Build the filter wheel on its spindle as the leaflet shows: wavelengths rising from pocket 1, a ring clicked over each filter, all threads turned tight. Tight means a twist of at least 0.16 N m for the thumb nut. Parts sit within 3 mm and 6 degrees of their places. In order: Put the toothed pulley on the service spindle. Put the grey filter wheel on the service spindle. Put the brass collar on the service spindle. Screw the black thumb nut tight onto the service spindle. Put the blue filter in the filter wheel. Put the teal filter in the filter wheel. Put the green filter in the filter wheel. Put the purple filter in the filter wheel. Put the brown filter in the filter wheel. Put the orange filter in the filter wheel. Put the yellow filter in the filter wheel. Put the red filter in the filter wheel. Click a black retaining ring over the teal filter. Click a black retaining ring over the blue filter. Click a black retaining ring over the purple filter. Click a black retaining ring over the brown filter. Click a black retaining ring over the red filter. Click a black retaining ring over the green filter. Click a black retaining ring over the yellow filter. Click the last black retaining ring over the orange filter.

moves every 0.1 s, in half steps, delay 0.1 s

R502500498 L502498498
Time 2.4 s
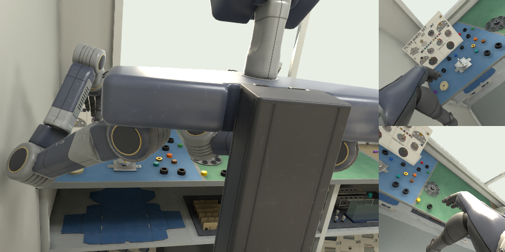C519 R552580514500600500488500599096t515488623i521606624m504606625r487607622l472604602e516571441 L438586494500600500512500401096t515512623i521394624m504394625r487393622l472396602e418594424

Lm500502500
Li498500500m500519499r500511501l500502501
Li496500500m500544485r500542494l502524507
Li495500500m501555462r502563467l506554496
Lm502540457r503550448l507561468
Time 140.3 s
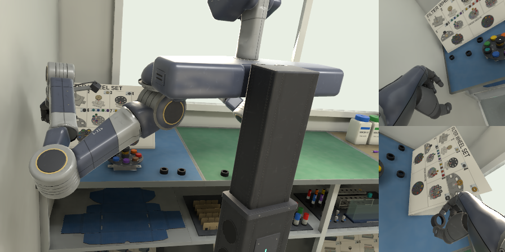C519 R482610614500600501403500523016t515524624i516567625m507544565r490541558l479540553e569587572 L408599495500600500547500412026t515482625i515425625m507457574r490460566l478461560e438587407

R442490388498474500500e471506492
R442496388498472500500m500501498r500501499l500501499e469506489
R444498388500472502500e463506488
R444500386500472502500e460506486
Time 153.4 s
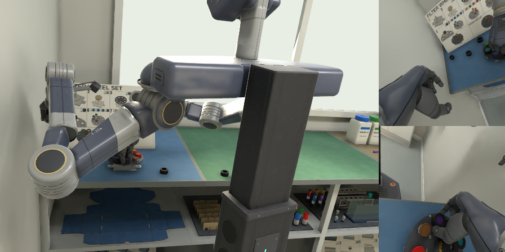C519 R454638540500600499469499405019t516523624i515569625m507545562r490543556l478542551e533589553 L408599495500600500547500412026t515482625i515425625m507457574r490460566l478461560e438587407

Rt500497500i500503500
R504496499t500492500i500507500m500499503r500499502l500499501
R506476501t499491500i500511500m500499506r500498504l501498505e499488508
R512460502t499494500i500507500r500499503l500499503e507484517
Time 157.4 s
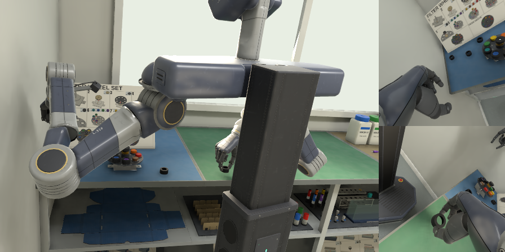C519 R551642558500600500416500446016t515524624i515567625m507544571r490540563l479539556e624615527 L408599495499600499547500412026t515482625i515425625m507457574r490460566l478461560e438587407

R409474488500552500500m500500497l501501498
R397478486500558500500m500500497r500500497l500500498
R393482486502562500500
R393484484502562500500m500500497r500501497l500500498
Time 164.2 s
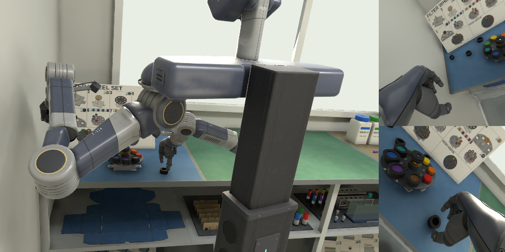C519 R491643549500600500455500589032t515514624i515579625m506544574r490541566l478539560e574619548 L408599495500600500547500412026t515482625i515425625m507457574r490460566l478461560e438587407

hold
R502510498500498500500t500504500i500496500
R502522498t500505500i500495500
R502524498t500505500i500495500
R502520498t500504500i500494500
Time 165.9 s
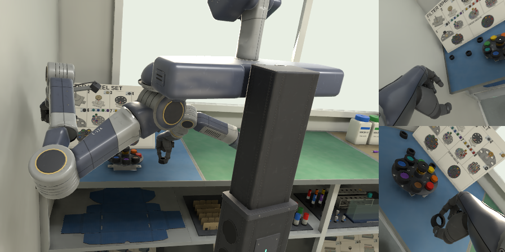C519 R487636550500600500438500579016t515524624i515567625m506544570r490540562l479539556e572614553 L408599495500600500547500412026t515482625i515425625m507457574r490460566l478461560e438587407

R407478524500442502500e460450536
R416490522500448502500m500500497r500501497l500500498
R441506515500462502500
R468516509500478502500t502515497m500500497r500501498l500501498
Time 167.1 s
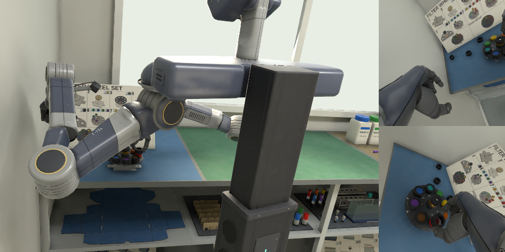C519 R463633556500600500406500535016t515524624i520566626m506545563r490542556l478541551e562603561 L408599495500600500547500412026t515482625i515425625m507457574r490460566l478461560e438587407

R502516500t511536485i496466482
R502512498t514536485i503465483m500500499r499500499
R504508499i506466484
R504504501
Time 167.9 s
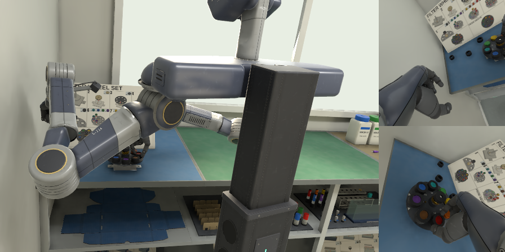C519 R463638557500600500407500536015t521525624i515565625m506545563r489543556l478542551e563605560 L408599495500600500547500412026t515482625i515425625m507457574r490460566l478461560e438587407

hold
R502506500
R502514500
R502520500
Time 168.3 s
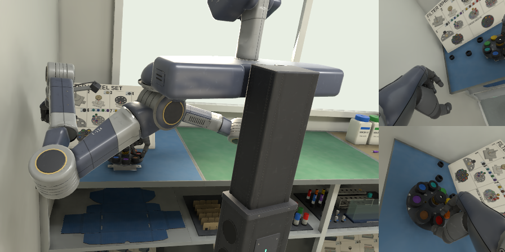C519 R463638556500600500407500536015t519525624i515565625m506545563r489543556l478542551e563605560 L408599495500600500547500412026t515482625i515425625m507457574r490460566l478461560e438587407

R502524500t500537485
R502528500
R502528500
hold
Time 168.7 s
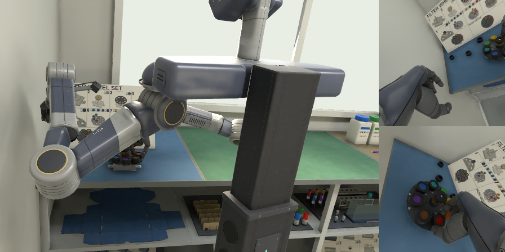C519 R463639557499600501407499536016t519524624i515565625m506545562r489543556l478542551e564606559 L408599494499600500547500412026t515482625i515425625m507457574r490460566l478461560e438587407

R504520499
R504510499
R504500499
R504494499
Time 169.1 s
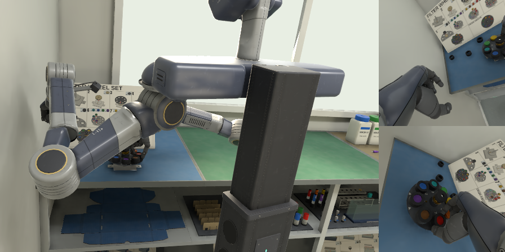C519 R463639557500600500407500536016t519524624i515565625m506545562r489543556l478542551e563606559 L408600495500600500547500412026t515482625i515425625m507457574r490460566l478461560e438587407

R504490499
R504490499
hold
hold
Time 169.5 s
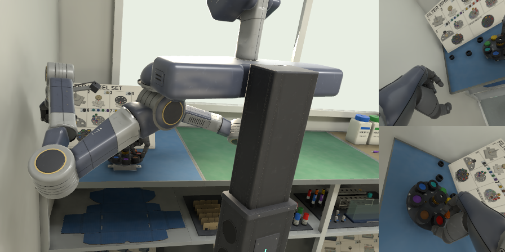C519 R463638557500600500407500536016t519524624i515565625m506545562r489543556l478542551e563605560 L408600495500600499547500412026t515482625i515425625m507457574r490460566l478461560e438587407

Ri507465483
Rt500528491i505473489 Lt500504500i500496500
Rt500510498i502490498
R502496498t500499500i500501500
R504498499500502500500t500498500i500502500
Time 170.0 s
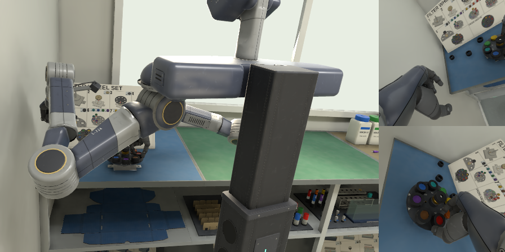C519 R463638557500600500407500536018t519523625i515567626m506545562r489543556l478542551e563605560 L408599495500600500547500412031t515485625i515421625m507457574r490460566l478461560e438587407

Rt500497500i500503500
R502500498t500497500i500503500
R502496498t498491500i500512500m500499505r500500503l501498503
R504476501t497493500i500510500m500499506r500499504l500499503e496486512
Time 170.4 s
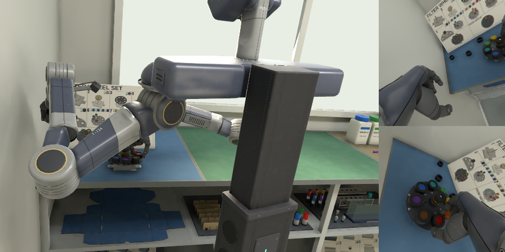C519 R463638556500600500407500537023t519520625i515570626m506545563r489543556l478542551e563605559 L408599495500600500547500412032t514485625i515421625m507457574r490460566l478461560e438587407

R514454502i500506500m500501507r500498507l500499504e502480516
R545450511500506500500t498499500m500500506r500499504e528490514
R582458522500512500500m500500505r500501503l501498504e557506509 L504500501502498500500
R607464530500516500500t499501500r500500502e579516502 L507508517502490500500e491516519
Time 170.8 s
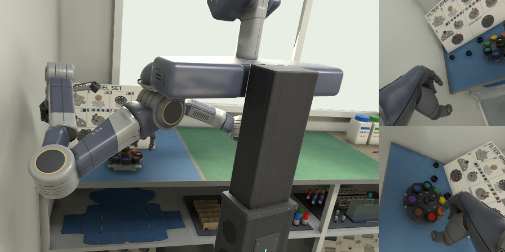C519 R472628559500600500409500541033t516514625i515579626m506544572r490541563l478540556e569604562 L408600495500600500547500412032t514485625i515421625m507457574r490460566l478461560e438587407

R617468532498518500500m500500502l501499503e586520495 L509516536500480500500e480528539
R621470532498520500500r500500502e589518487 L507528558500470500500e467522556
R621472532500520500500r500500501e588516481 L503540575500460500500
R621472532500518498500r500499501 L497544587500454500500
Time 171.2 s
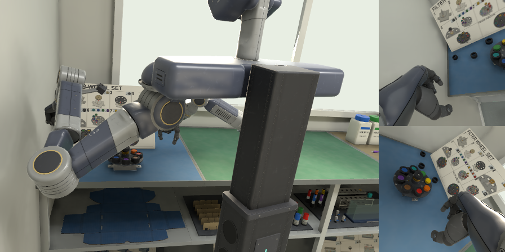C519 R497621566499600500415499553032t515515625i515579626m506544574r490541565l479539559e589608560 L408606507500600500565500424032t514485625i515421625m507457574r490460566l478461560e432592418

R622474533498518498500 L491546590500454500500
R622474533498518498500 L484546593500454502500
R622472533500518498500e577504461 L480546592500452502500
R621472532500518498500e573500458 L474546591500452502500
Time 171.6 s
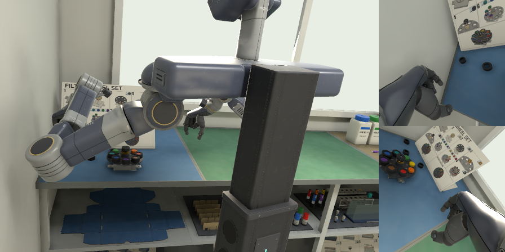C519 R520616572499600500422500563032t515515625i515579626m506544574r490540566l479539559e602611553 L405615524500600500585500447032t515485625i515421625m507457574r490460566l478461560e425593434

R620472534500520498500e565500455 L470548589502452502500
R621472532498520500500e559500454 L467550586502452502500
R621472532498518500500e555498456 L461552583500452500500
R621472532500518498500e549494457 L457552581500456500500
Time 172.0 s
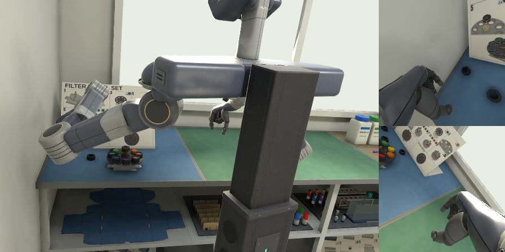C519 R546610580499600500432500574032t515515625i515579626m506544574r490540566l479539559e617611543 L399626544500600500598500481032t515485625i515421625m507457574r490460566l478461560e422593458

R621472532500518498500e544490460 L454554576502462502500
R619472532500518498500e540488466 L454552564502476502500
R617472532500518500500e537486471 L458550552
R607474526500518500500e532484476 L464540537
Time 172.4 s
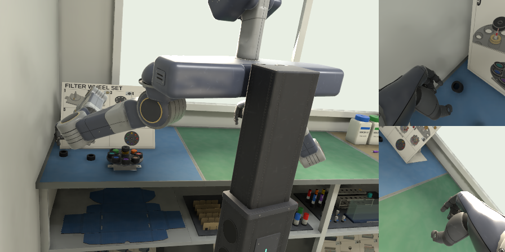C519 R575603588499600500444500583032t515515625i515579626m506544574r490540566l479539559e629609532 L388639561500600499600500504032t515485625i515421625m507457574r490460566l478461560e427590484

R595478525500516498500e527482484 L474528522
R574482519500512498500e520484489 L487514508
R551486512500508500500
R526492504500504500500 L498500498
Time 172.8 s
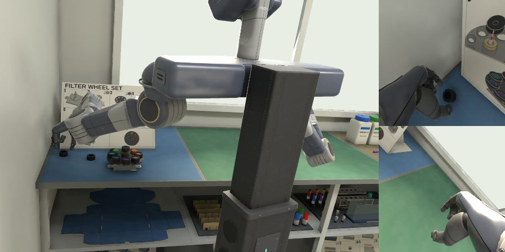C519 R592600593499600500453500588032t515515625i515579626m506544574r490540566l479539559e633606529 L385643565500600500600500504032t515485625i515421625m507457574r490460566l478461560e429589488

L498500498
hold
hold
R500500498
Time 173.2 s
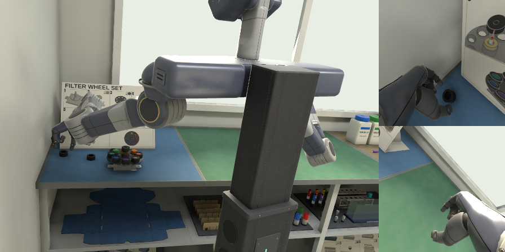C519 R593599593500600500453500588032t515515625i515579626m506544574r490540566l479539559e634606528 L385644565500600500600500504032t515485625i515421625m507457574r490460566l478461560e429590488

hold
L499498496
hold
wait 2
L500512498t501493500i500505500
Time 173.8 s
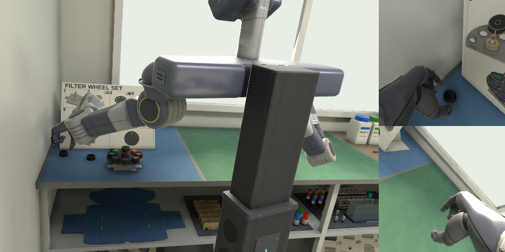C519 R593599593500600500453500588032t515515625i515579626m506544574r490540566l479539559e634606528 L384643564500600500600500504032t515485625i515421625m507457574r490460566l478461560e429590487

L502524498
L503524496t500494500i500505500
L501518496t500495500i500505500
L500510498t500495500i500505500
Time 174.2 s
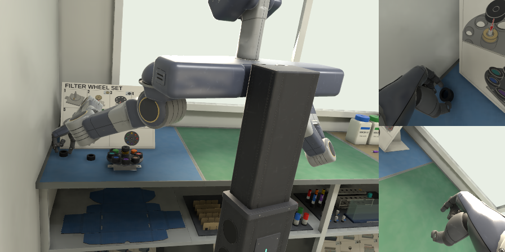C519 R593599593500600500453500588032t515515625i515579626m506544574r490540566l479539559e634606528 L384648564500600500600500504021t515478625i515427625m507457574r490460566l478461560e430591488

Lt500495500i500505500
Lt500495500i500505500
Lt500496499i500504499
Lt501491497i501509498m500500498r500500498l501500498
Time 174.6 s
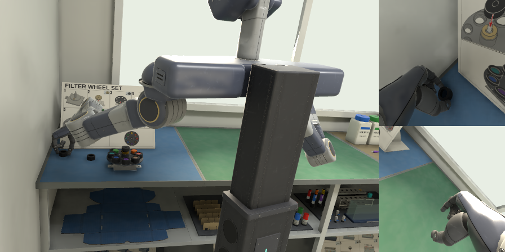C519 R593599593500600500453500588032t515515625i515579626m506544574r490540566l479539559e634606528 L385649565499600500600501504017t515475625i515430626m507457574r490460566l478461560e430592488

L499496496t501486496i502514497m500500497r500500497
L501480496t501486496i502514497m500500497r500500497l501500497
L507462497t501486496i502514496m500500497r500500497
L533456497m500500497r500500497l501500497
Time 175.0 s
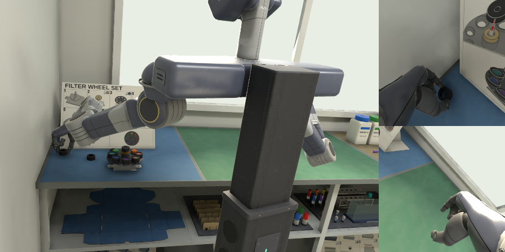C519 R593599593500600500453500588032t515515625i515579626m506544574r490540566l479539559e634606528 L385645564499600500600501504015t515474624i515431625m507456570r490460563l479461557e429591487

L562460493500502498500m500500497r500500497e492498487
L586466491e496504487
L601470489500502500500m500500497r500500497l500500498e501510492
L609474490500504500500e508514501
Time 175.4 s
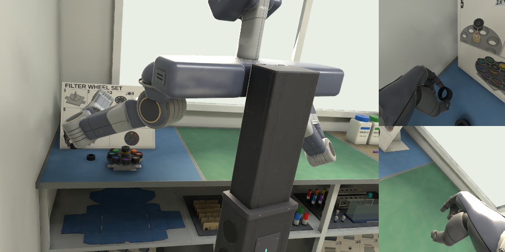C519 R593599593500600500453500588032t515515625i515579626m506544574r490540566l479539559e634606528 L402637563500600501600500502015t515474624i516431625m507456567r491460560l479461554e428592484

L609476490m500500497r500499498l500499498e511514508
L609478490498502500500e516512517
L609480488498504500500e517510521
L599482491m500499499r499499499l500499499e519508523
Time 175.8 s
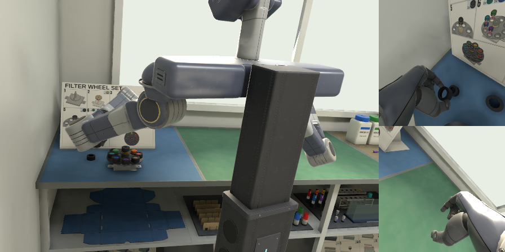C519 R593599593500600500453500588032t515515625i515579626m506544574r490540566l479539559e634606529 L426632561499600501600501500015t515474624i516431625m507456564r491460558l479460552e431595486

L582488492e519508523
L555500494
L531512495498502498500t502486497m500499499r500499499l500499499
L512510498
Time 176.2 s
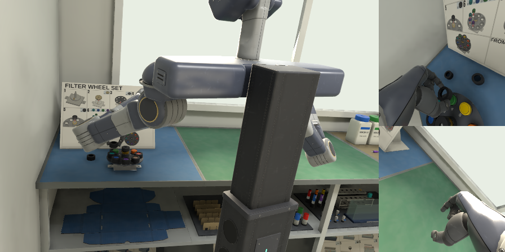C519 R593599593500600500453500588032t515515625i515579626m506544574r490540566l479539559e634606529 L439632560500600500600500499016t515474624i516431625m507455563r490459557l479459551e434597490

L502504498
hold
hold
L503508496t502481495i502517495m500500501r500499500
L503516496t504470489i504528490m500501501l500500501
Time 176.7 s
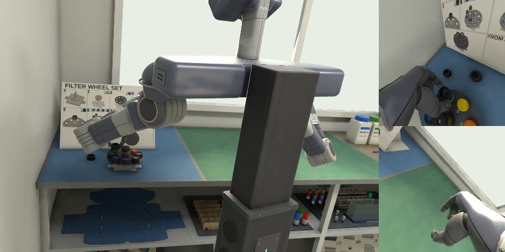C519 R593599593500600500453500588032t515515625i515579626m506544574r490540566l479539559e634606528 L439633560500600500600500498016t515474624i516431625m507455562r490458556l478458551e435597489

L502518498t505463485i506535485
L500516498
L500512498i506535485m500500499
L498508498l500500499
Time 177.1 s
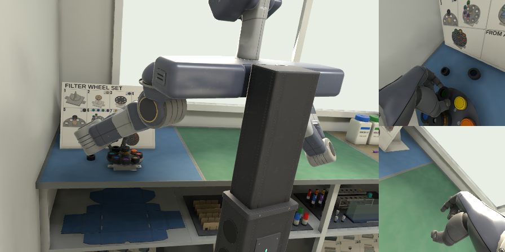C519 R593599593500600500453500588032t515515625i515579626m506544574r490540566l479539559e634606528 L440637560500600500600500498015t516473624i515432625m507456563r490457556l478458551e435599489

L498506498
hold
hold
L500506498
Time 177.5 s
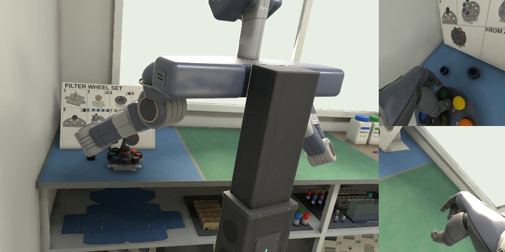C519 R593599593500600500453500588032t515515625i515579626m506544574r490540566l479539559e634606528 L439638560500600500600500498015t516473624i515432625m507455563r490457556l478458551e436599489

L500512498
L501518496
L501522496
L498526498
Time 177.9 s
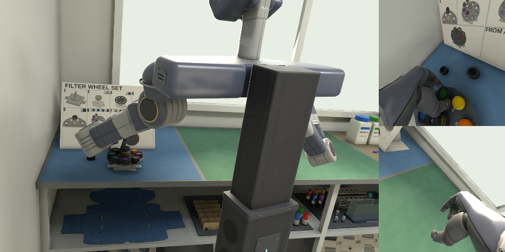C519 R593599593500600500453500588032t515515625i515579626m506544574r490540566l479539559e634606529 L440638560500600501600500498015t516473624i515432625m507455563r490457556l478458551e436600488

L498526498
hold
hold
L498514498
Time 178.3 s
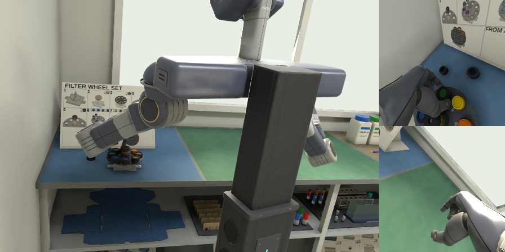C519 R593599593500600500453500588032t515515625i515579626m506544574r490540566l479539559e633606529 L440639560500600501600500498015t516473624i515432625m507455563r490457556l478458551e436600488

L501504496e496494501
L500496498
L500492498500500500500
L501492496
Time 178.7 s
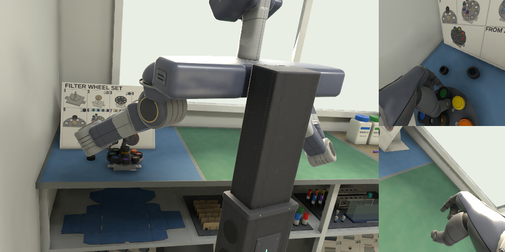C519 R593600594500600500453500588032t515515625i515579626m506544574r490540566l479539559e634606529 L439638560500600500600500499015t516473624i515432625m507455563r490457556l478458551e435599489

Lt503463484
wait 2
Lt501480494i503518495
Lt501500500i500501500
L498498498500502500500t500501500i500499500
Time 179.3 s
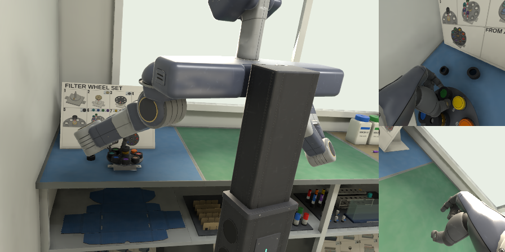C519 R593599593500600500453500588032t515515625i515579626m506544574r490540566l479539559e634606528 L440638560500600500600500499016t516474625i515431625m507455563r490457556l478458551e435599489

Lt500502500i500498500
L500498498t500503500i500497500
L500494498t500509499i500492500m500501503r500501502l500501501
L500480498t499511499i500490500m500501506r500501504l501503503
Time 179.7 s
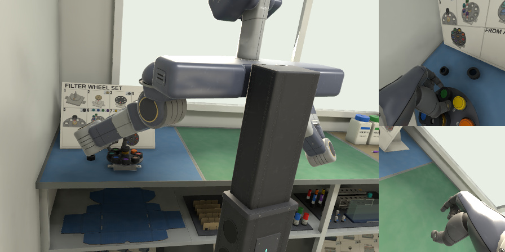C519 R593599593500600500453500588032t515515625i515579626m506544574r490540566l479539559e634606528 L439637560500600500600500498023t516479624i514427625m507456563r490458557l478458551e435599489

L498466502500498498500t499507500i500495500l500501504
L492466525500496498500m500500506r500501506l501501503
L482476552500496500500m499500506r500501505l501501506
L476494577500496502500t500499500r500501505e520464556
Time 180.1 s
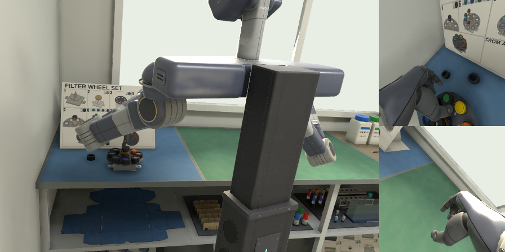C519 R593599593500600500453500588032t515515625i515579626m506544574r490540566l479539559e634606528 L437631566500600500600500500033t515486624i515421625m506457571r490459563l479461556e436594494

L473514587502496500500m500500503r500500502e531466563
L477536569502496500500r500500501e535482550
L485552544502496500500e531498533
L491550521
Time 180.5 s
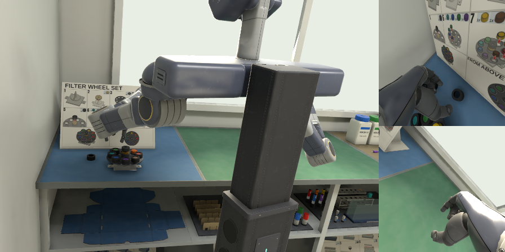C519 R593600594500600500453500588032t515515625i515579626m506544574r490540566l479539559e634606528 L433638581500600500600500503032t515486624i515421625m506457574r490459566l479461559e443590505

L495538503502498500500
L498520498
L500508498
hold
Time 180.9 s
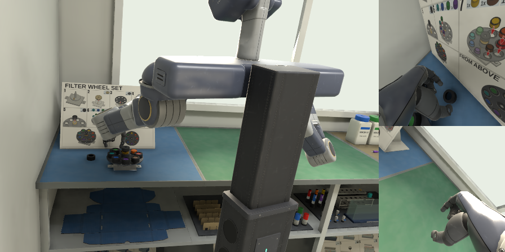C519 R593599593500600500453500588032t515515625i515579626m506544574r490540566l479539559e634606529 L433643582500600500600500504032t515486624i515421625m506457574r490459566l479461559e444592506

hold
L501510496t500496500i501504500
L501522496t500495500i501505500
L501526496i500505500
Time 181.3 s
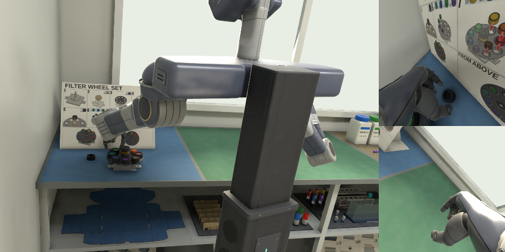C519 R593599593500600500453500588032t515515625i515579626m506544574r490540566l479539559e634606529 L433646582500600500600500504027t515483624i515425625m506457574r490459566l479461559e445593505

L500520498t500496500i500504500
L500510498t500496500i500504500
Lt500496500i500504500
Lt500496500i500504500
